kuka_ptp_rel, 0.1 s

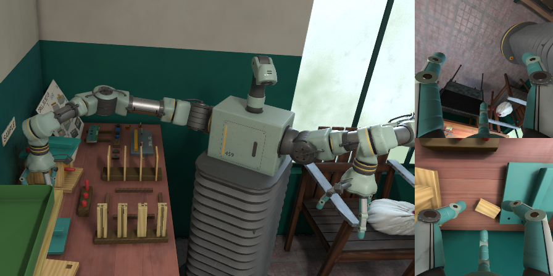R joints 109 58 -121 58 137 -100 21, 528 -560 106, 0 0 -100, 99 11 0, 74, tips 0 -45 146, 39 22 147, -39 22 146. L joints -5 118 22 112 -96 115 -98, 339 419 289, 0 0 -100, 0 -100 0, 142, tips 0 82 147, 71 -41 147, -71 -41 147. Torso joints 310. Base. Camera 1380 402 946, -83 -35 -44, -44 89 10

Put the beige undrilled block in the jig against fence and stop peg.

R: PTP_REL {A1 -1.41, A2 -0.73, A3 0.94, A4 -1.98, A5 -0.21, A6 -0.03, A7 3.06}
R: GRIP(74.3)
